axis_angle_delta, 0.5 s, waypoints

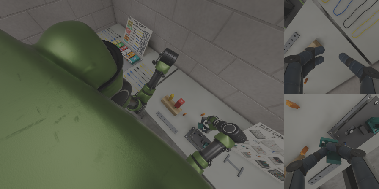R 474 -181 152, -3 -2 -100, -62 -78 3, 8, tips 0 -16 144, 12 -2 143, -12 21 147. L 492 292 301, 0 0 -100, 77 64 0, 29, tips 0 24 145, 12 -22 146, -12 -23 147. Base. Camera 74 46 888, 29 33 -90, 75 -66 0

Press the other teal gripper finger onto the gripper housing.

right position: -4.4 -5.2 -0.1; rotation: -0.01 0.01 -1.00 24.2; gripper: 0.0; thumb: 0.0 1.0 -0.3; index: 0.0 -0.1 0.0; middle: 0.0 -1.7 -0.6
left position: 0.0 0.0 0.0; rotation: 0.58 -0.81 0.02 0.1; gripper: 2.9; thumb: 0.0 0.0 0.0; index: 0.0 0.0 0.0; middle: 0.0 0.0 -0.1
base: 0.0 0.0 0.0
